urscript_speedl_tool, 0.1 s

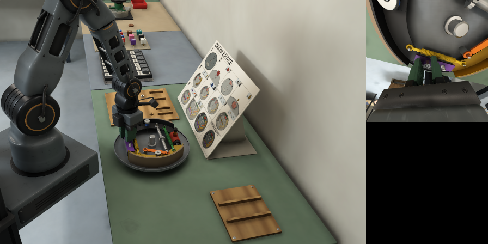R -137 738 998, 0 100 -1, 72 -1 -70, 20. Base. Camera 807, 4 56 83, 100 -7 0

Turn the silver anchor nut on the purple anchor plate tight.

speedl(in_tool([0.009, -0.006, 0.001, -0.01, 0.04, -2.17]), a=5)
rq_move(201)
set_base([0.000, 0.000, 0.00])
